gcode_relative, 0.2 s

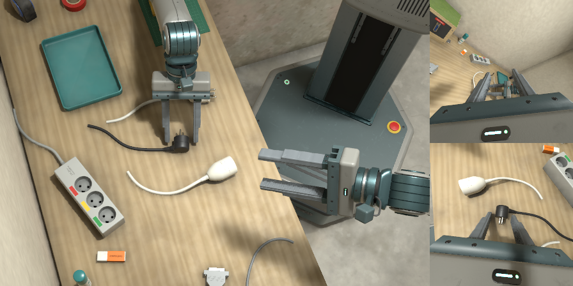R 504 -325 23, 44 22 -87, 43 -90 0, 56. L 608 -95 300, 16 -95 -28, -37 -32 87, 62. Camera 1057 -44 1396, -38 -13 -91, -42 91 4

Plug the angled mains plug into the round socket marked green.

T1 G91 G1 X0.8 Y-0.1 Z-0.6
